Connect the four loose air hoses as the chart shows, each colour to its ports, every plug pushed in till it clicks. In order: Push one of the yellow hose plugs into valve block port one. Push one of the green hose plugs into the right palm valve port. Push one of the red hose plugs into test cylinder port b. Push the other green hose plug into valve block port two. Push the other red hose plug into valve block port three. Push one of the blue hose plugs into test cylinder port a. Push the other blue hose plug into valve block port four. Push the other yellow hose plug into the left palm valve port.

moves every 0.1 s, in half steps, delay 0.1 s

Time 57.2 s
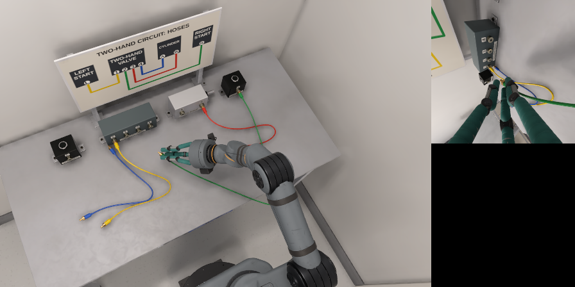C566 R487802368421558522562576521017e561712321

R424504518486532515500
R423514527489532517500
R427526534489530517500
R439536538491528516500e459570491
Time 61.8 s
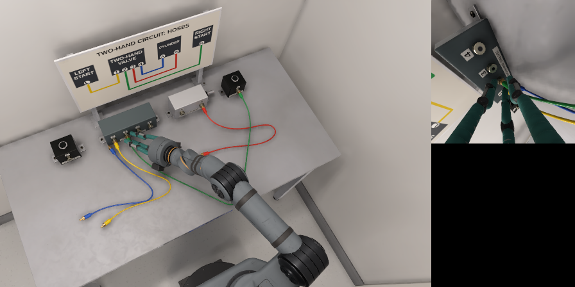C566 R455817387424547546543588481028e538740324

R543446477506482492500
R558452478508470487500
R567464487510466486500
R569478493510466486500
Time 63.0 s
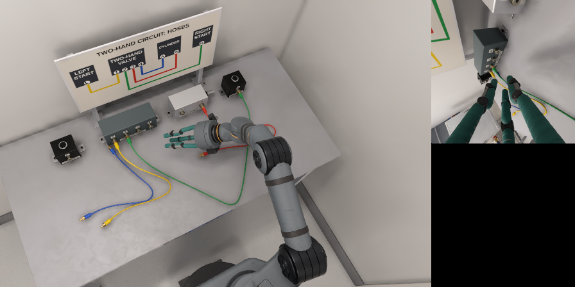C566 R494803383420559508557571541028e564717336

R558502503517468494500
R558502503518468496500
R558502503518466498500
R561502504517466500500e534526513
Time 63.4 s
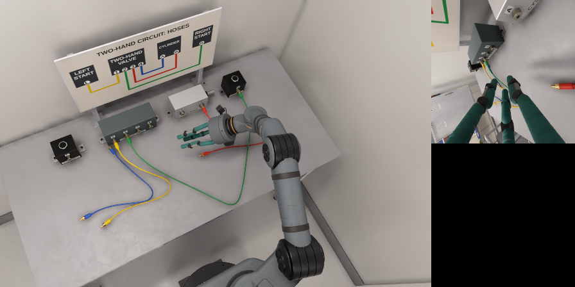C566 R507803383422562497547562564028e571719341

R563504504517468500500
R565508503518468502500
R565516503518468502500
R565524503518468504500
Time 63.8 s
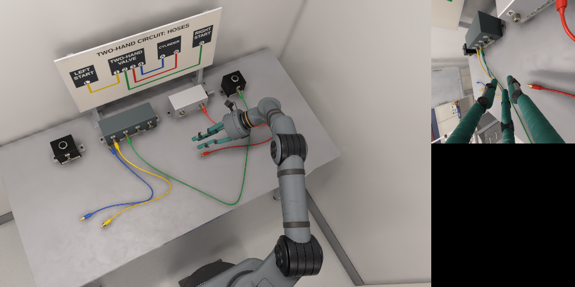C566 R521804384424563486528552581028e579725345

R559536499517468505500
R548548498515472505500
R527552497512478504500
R507550495510484503500
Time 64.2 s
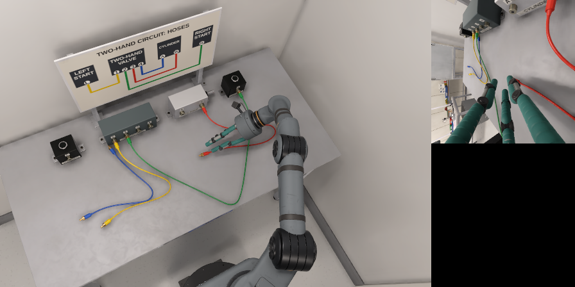C566 R534813384426563476506542591028e584737349

R496538495
R495524498502498499500
R496512499
hold
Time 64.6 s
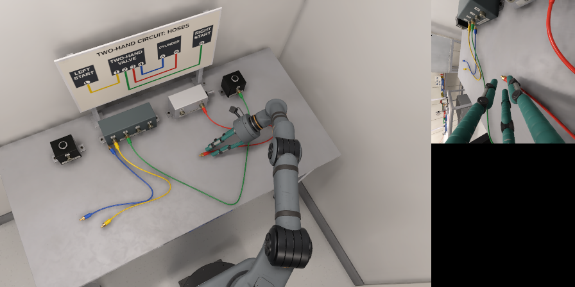C566 R533820383427563474500539592028e583746350

hold
hold
R493506498501500502500
R483514495499498503500
R479518495
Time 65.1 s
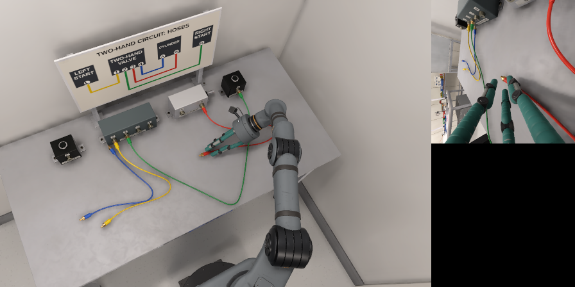C566 R533821383427563474500538592028e582746350

R482518496500498500500
R488514496
R492510496
R496506499
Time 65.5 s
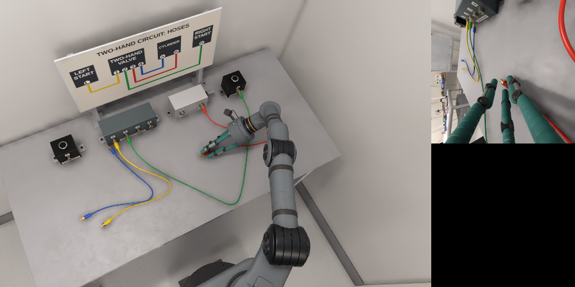C566 R529825381427562472499539592028e579750351

hold
hold
R500502500498500501490
R500504500498500501490
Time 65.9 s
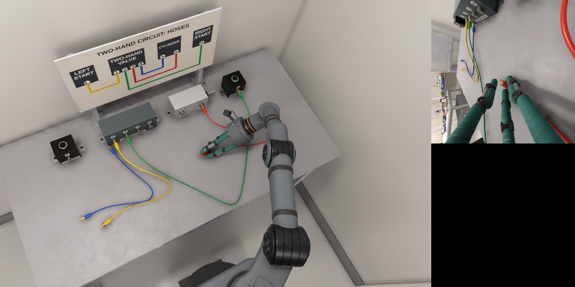C566 R528825381427562473499539592028e579750351

R500504500500500500472
hold
R499500498
hold
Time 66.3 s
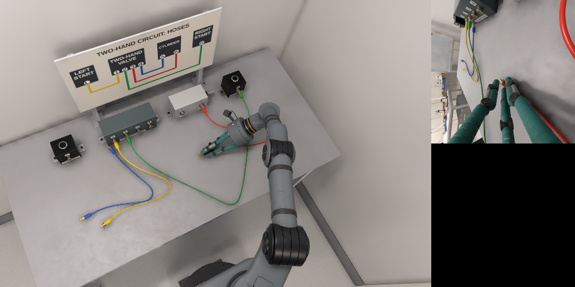C566 R528826381427562472499539592018e579751351

hold
hold
R490476501497506499500
R477454502495516498500e505444485
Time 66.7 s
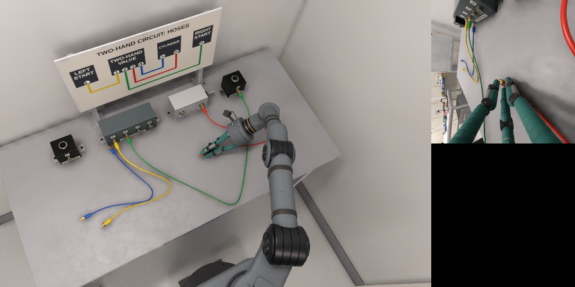C566 R528826381427562472499539592017e579751351

R468450499490524495500
R459456497486530496500
R453464499484534497500
R453474499484534497500
